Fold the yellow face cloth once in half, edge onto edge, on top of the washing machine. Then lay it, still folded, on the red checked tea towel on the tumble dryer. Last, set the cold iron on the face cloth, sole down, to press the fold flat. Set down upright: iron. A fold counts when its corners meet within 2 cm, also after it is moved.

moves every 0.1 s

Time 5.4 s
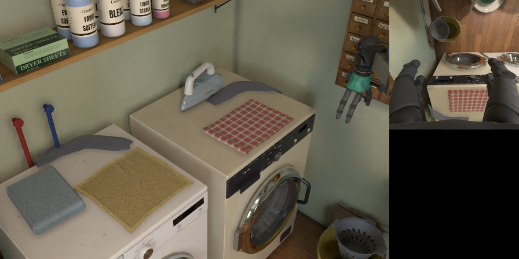C537 R635718566500600500430500429126t518426647i518574647m482574647r482426647e637657541

Rt500501500i500499500m500499500r500501500
R487500494500504501500t500503501i500495502m500495502r500505502
R468500484500511503500t500511504i500484505m500484505r500516505
R457500477499515504500t500503501i500497501m500497501r500503501
R454499475499515505500t500513503i500481504m500481504r500519504
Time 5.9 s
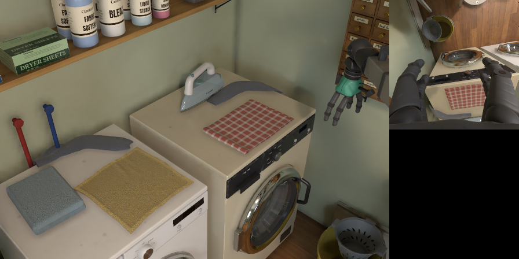C537 R621718559496600500419496442115t518433649i518565650m482565650r482435650e629657536

R454500476499515505500t500497498i500505497m500505497r500495497
R454499476499515504500t500498497i500505496m500505496r500495496
R454499477498515505500t500497497i500508496m500508496r500492496
R454499477498515505500t500502499i500501498m500501498r500499498
R454499477498516505500t500504499i500497499m500497499r500503499
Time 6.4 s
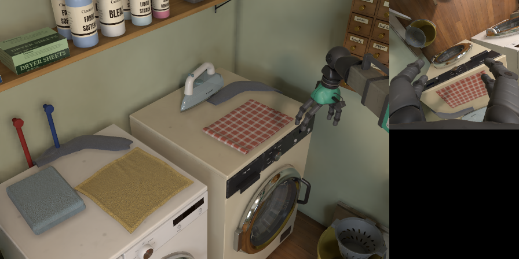C537 R595718545487599500406488468114t518435647i518565647m482565647r482435647e611657523

R454499477498516505500t500507500i500494501m500494501r500506501
R454498478497515505500t500517501i500479503m500479503r500521503
R454498478497515505500t500502500i500497500m500497500r500503500
R453498478497515505500t500498499i500500498m500500498r500500498
R454498477496515505500t500495500i500501499m500501499r500499499
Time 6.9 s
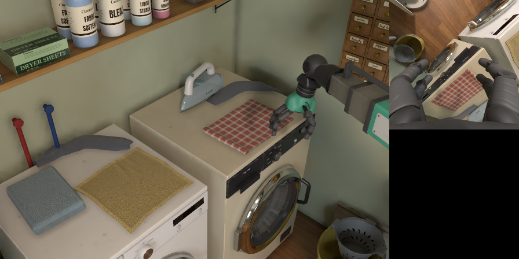C537 R569717532479598499402479497099t518442647i518557647m482557647r482443647e594657511

R454498478496515505500t500511501i500481500m500481500r500519500
R454498478496515505500t500503500i500498500m500498500r500502500
R454497478495515505500t500506500i500496500m500496500r500504500
R454497478495515505500t500497499i500505499m500505499r500495499
R454497479495515505500
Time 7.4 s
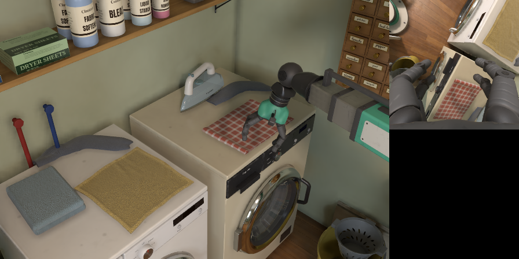C537 R546716521472596499407473524085t518448647i518549648m482549648r482451648e577657501

R453497478495514505500t500506500i500490499m500490499r500511499
R453497478495514505500t500505499i500499499m500499499r500502499
R454497479495515505500t500513499i500487499m500487499r500512499
R454496479494515505500t500503500i500502500m500502500r500498500
R453496479493515505500t500503501i500491500m500491500r500509500
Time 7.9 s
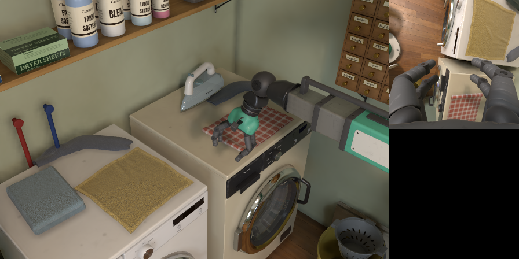C537 R517714507462593498422469555070t518456647i518542647m482542647r482458647e559657491

R453496479493514505500t500510499i500485498m500485498r500515498
R454496479494514505500t500500499i500499500m500499500r500501500
R453496479493514505500t500500499r500495500
R453496479493514505500t500501501i500504501m500504501r500495501
R453495479492514505500t500502501i500502500m500502500r500498500
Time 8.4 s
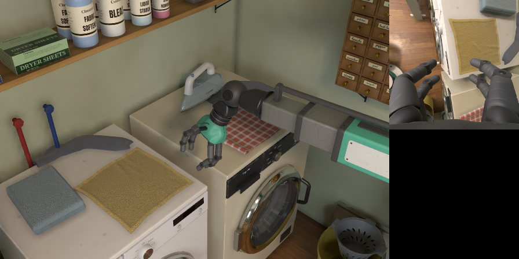C537 R490712495454589498443472577062t518461646i518538647m482538647r482461646e540657482

R454495478492514505500i500499500m500499500r500501500
R454495479492514505500t500502500i500496500m500496500r500504500
R453495479492514505500t500510498i500486498m500486498r500514498
R453495479491514505500t500503500i500496500m500496500r500504500
R454495479491514505500t500514497i500481496m500481496r500519496
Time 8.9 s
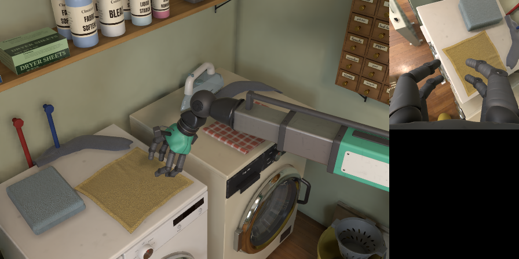C537 R464709483447584498468483593047t518467646i518530646m482530646r482470646e520657473

R454494479491514505500t500499501i500501501m500501501r500499501
R454494479491513505500t500505499i500492499m500492499r500507499
R453494479490513505500t500499502i500506502m500506502r500495502
R453494480490513505500t500501501r500497501
R466496485493509503500
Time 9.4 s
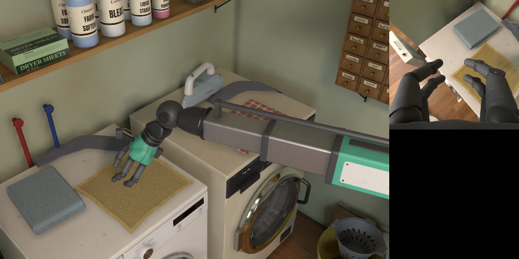C537 R438706471439579498494498600041t518471647i518528647m482528647r482472646e500657463

R486498493497504502500i500502500m500502500
R499499499499501501500
hold
R500500500
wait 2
R500503500e500503501
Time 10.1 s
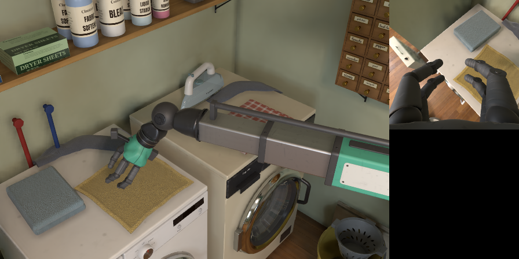C537 R437705470439579497496500600042t518471647i518529646m482529646r482472646e498657462

R500509500e500509501
R500515500e500515501
R500520500e499519501
R500524500e498521501
R500528500e496522501
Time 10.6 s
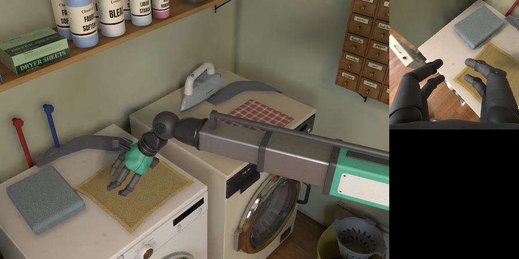C537 R437714470439579497495500600042t518471647i518529646m482529646r482472646e497665462

R500528500e497522501
R500526500e498521501
R500525500e499521500
R500526500e499521500
R500526500e499521500
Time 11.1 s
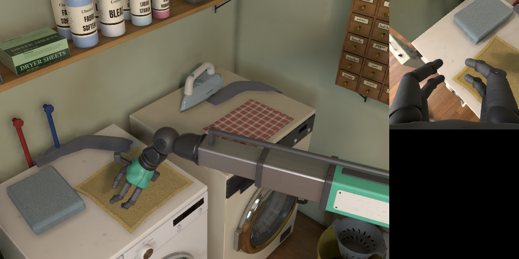C537 R437727471440580497495500600042t518471647i518529646m482529646r482472646e497678462

R500526500e499521500
R500525500e499521500
R500526500e499521500
R500526500e499521501
R500525500e499522500
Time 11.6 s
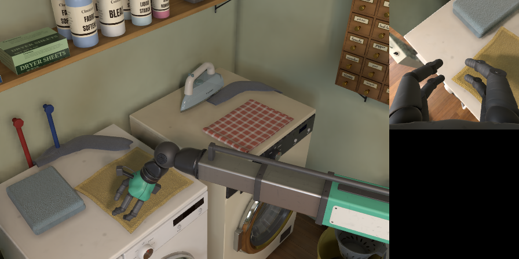C537 R437740471440580497495500600042t518471647i518529646m482529646r482472646e497690462

R500526500e499521500
R500525500e499521501
R500523500e500521500
R500519500e503521500
R500513500e502515500
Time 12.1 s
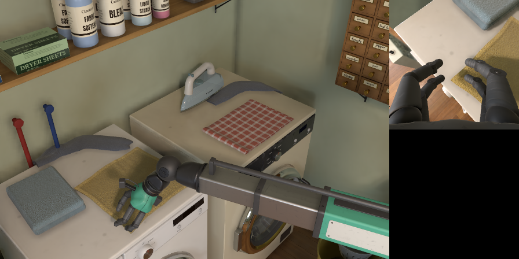C537 R437751470439579497496500600042t518471647i518529646m482529646r482472646e497703462

R500506500e500507501
hold
hold
hold
R501508509500498493500
R501516516501496487500
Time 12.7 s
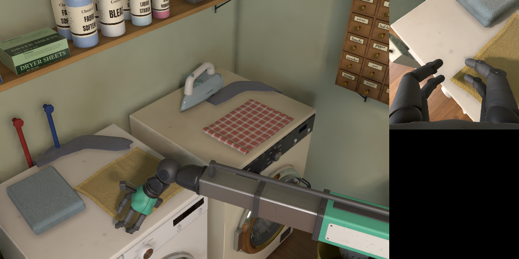C537 R437754472442581497494500600042t518471647i518529646m482529646r482472646e496704464

R499516513501497486500
R499512504500499487500
R498511500501500487500
R497510500501501487500t500503500i500497500m500497500r500503500
R498506501501501492500t500507498i500491498m500491498r500509498
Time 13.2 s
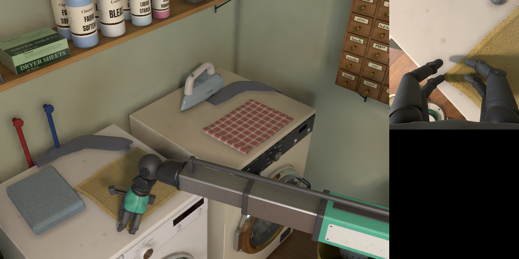C537 R437762475464593497492500600041t518472647i518529646m482529646r482472646e482704467

R499503502500500497500t500504499i500497500m500497500r500503500
R499502504t500503500i500497500m500497501r500503501
R499501504t500503500i500496499m500496500r500504500
R499501504t500514496i500479493m500481495r500521494
R499501505t500504501i500497501m500498502r500503501
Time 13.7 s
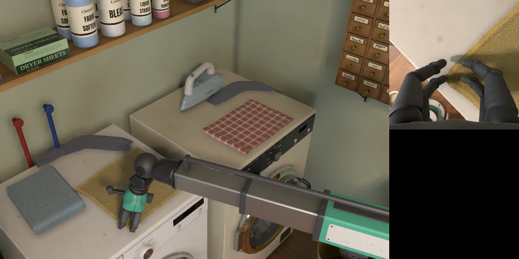C537 R437762477467594497492500600020t518481645i518518644m482519644r482481644e480704469

R499501504t500502501i500500502m500500502r500500502
R499499503t500500503i500503504m500502504r500498504
R499500504t500503501i500498501m500501503
R499500505t500505500i500496500m500501502r500501502
R498501506t500505500i500495500m500499502r500503501
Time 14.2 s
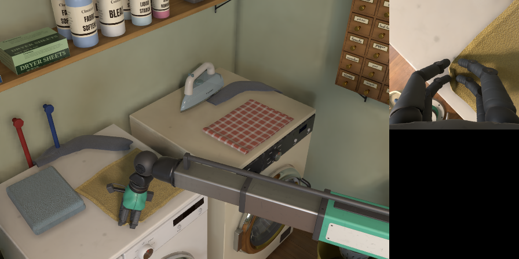C537 R437762479467594497492501600012t518486647i518515646m482511645r482485646e480704470

R498501506t500506500i500495500m500499502r500498501
Rt500505500i500495500m500499502
Rt500506500i500495500m500499502
Rt500505500i500495500m500499502
R499500501501499502500t500505500i500495500m500498502r500498501
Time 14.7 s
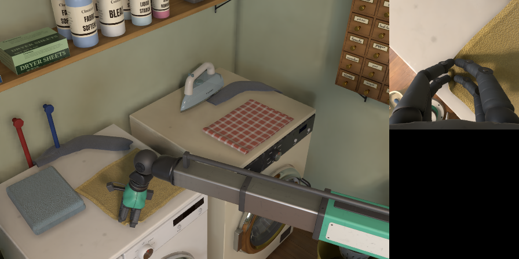C537 R437762480467594497492500600000t518495647i518509647m482506645r482484646e480704472

R499496502500496508500t500505500i500494500
R499490502500493514500t500505499i500493499m500498501
R499485503501492518500i500492499m500496501
R500483503501493517500t500505497i500492497m500496499r500502499
R500489503500496510500t500515492i500480489m500485492r500516494
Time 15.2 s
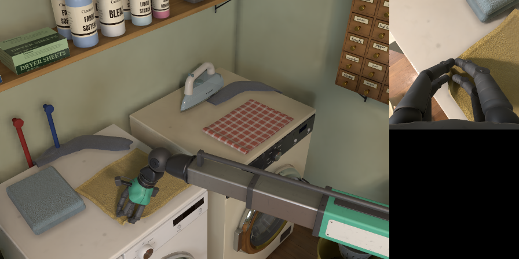C537 R436756481447584493481497598000t518495648i518507649m482503647r482482647e491705474

R500495501500498504500t500526484i500464476m500471480r500532484
Rt500536474i500453460m500460465r500544470
Rt500536473i500452458m500459463r500545468
Rr500544469
Ri500452459
Rm500459464
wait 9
R498492502500496506500
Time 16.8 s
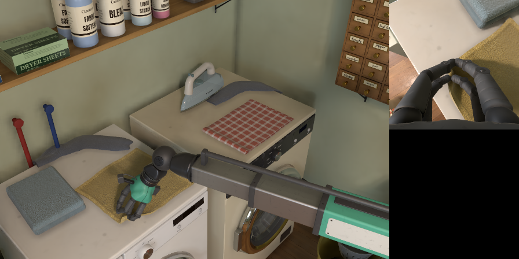C537 R436755481444582492480496598000t518498647i518507648m482501645r482485645e492704475

R497484505500492513500
R496480508500490515500
R493479509500489515500
R489479511501489515500
R488479514502488514500
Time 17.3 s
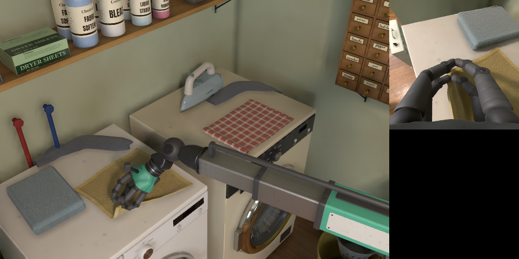C537 R432745485427565480464488593000t518498647i518507648m482501645r482486645e498704485

R484481517503487513500
R481482520504487512500
R478484521504486511500
R475487523504485509500m500460464
R473494526506485507500
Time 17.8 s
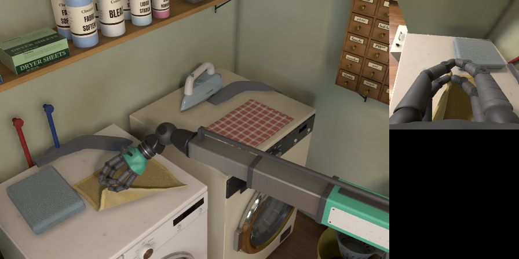C537 R420735496422550463445473579000t518498647i518507648m482501645r482486645e489704504

R472500526508485504500
R472504525509484502500
R473507524509484501500
R477512520510485498500
R480516516511486496500
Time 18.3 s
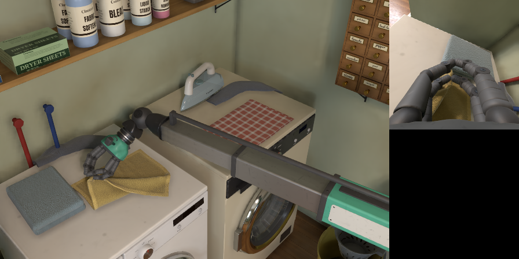C537 R406738508433555450426459554000t518498647i518507648m482500645r482486645e467704524

R483518512512487495500
R487520510513488494500
R490520508513489493500
R491520506513489493500
R492520504513489492500
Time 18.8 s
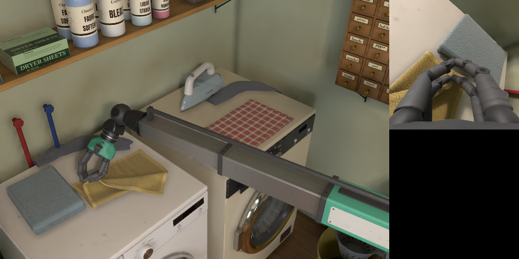C537 R399750514452573452413459525000t518498647i518507648m482500645r482485645e450704529

R494518502512490492500
R497511501508494495500
Rm500461465
hold
hold
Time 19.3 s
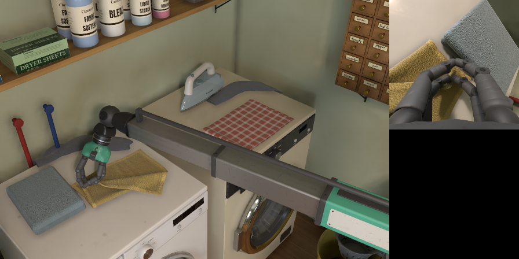C537 R398755514462582457408463512000t518498647i518507648m482500645r482485645e443704527

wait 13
Rt500529479i500457466m500466472r500539475
Rt500511491i500478485m500486489r500522489
Rt500489499i500505497m500511500r500502499
Rt500483500i500514499m500519502r500495501
Ri500514501m500520503r500492502
hold
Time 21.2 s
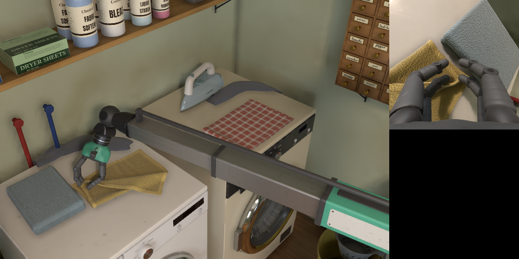C537 R398755514462582457408463512020t518481646i518518646m482519647r482481646e443704527

Rm500505500r500497500
hold
R500494501497500503500t500497500i500503500m500501500r500498500
R501485502492500508500t500499500i500501500m500500501r500499500
R503482502490500509500t500494500i500506500m500505500r500494500
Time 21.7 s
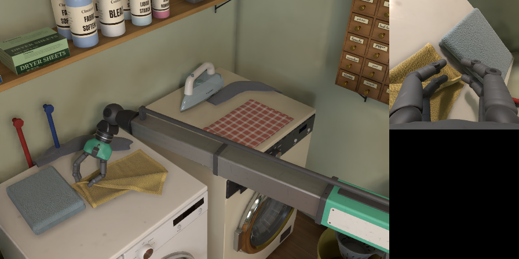C537 R398751515456575451411457515027t518478647i518521647m482522647r482479646e445704530

R504484502491500507500t500498500i500502500m500501500r500498500
R514490500493503502500t500493500i500507500m500506500r500493500
R532496499493507496500t500499500i500501500m500501500r500499500
R544499498493510493500t500495500i500506500m500506500r500494500
R547500498493511492500t500499500i500501500m500501500r500499500
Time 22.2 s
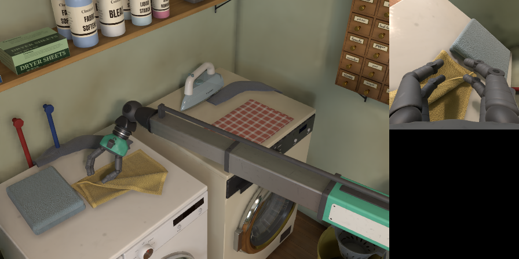C537 R413747514452569446413463531040t518472647i518528647m482527647r482472646e460704533

R547501498493510491500t500496500i500505500m500505500r500495500
R547502499494510491500t500499500i500501500m500501500r500499500
R546502499494510491500t500496500i500504500m500505500r500496500
R546501498494510491500t500499500i500501500m500501500r500499500
R546502499494511491500t500496500i500504500m500504500r500496500
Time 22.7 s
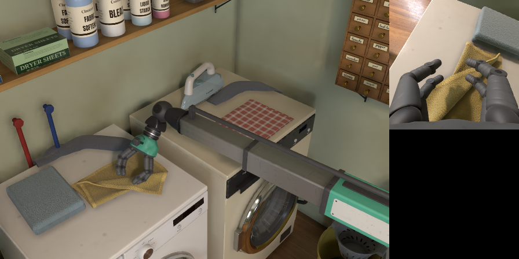C537 R436748514453571447416481550046t518469647i518531647m482531647r482469647e485704530

R546503498494511491500t500499500i500501500m500501500r500499500
R546503499494510491500t500497500i500504500m500504500r500497500
R546503499494510491500
R534502499496508493500
R515501500
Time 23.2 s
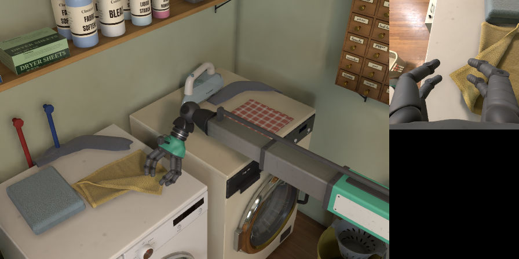C537 R461749513454573449426500567053t518465647i518535647m482535647r482466646e507704528

Rr500499500
hold
Rt500501500i500499500m500499500r500501500
R495505500502504497500t500503499i500495499m500495499r500505499
R489511501505509493500t500510498i500485497m500485497r500515497
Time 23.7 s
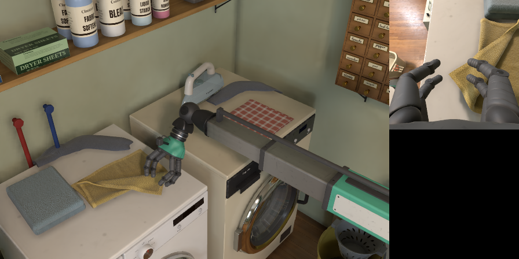C537 R459751514454575453429501570049t518467646i518532646m482532646r482468646e507704527

R485515502508512491500t500502500i500496500m500496500r500503500
R486516503509513490500t500512498i500484496m500484496r500515497
R490515501509509490500t500498501i500505501m500505501r500495502
R494514499510505490500
R496513498509502490500i500509502m500509502
